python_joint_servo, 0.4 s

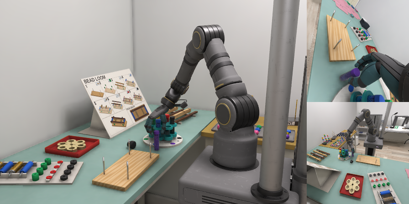R joints 36 29 -8 107 53 55 -121, 417 -190 85, 0 0 -100, 74 67 0, 34, tips 12 16 104, 18 63 105, 4 63 105. Torso joints 538. Base. Camera -102 894 501, 43 -87 -23, -90 -44 -1
arm.servo_j([0.635, 0.504, -0.139, 1.874, 0.924, 0.957, -2.120])
arm.gripper.move(0.034)
arm.move_thumb(0.012, 0.016, 0.104)
arm.move_index(0.018, 0.063, 0.105)
arm.move_middle(0.004, 0.063, 0.105)
torso.move(0.538)
base.move(0.000, 0.000, 0.000)

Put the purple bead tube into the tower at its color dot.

arm.gripper.move(0.022)
arm.move_thumb(0.013, 0.022, 0.104)
arm.move_index(0.018, 0.056, 0.105)
arm.move_middle(0.004, 0.056, 0.105)
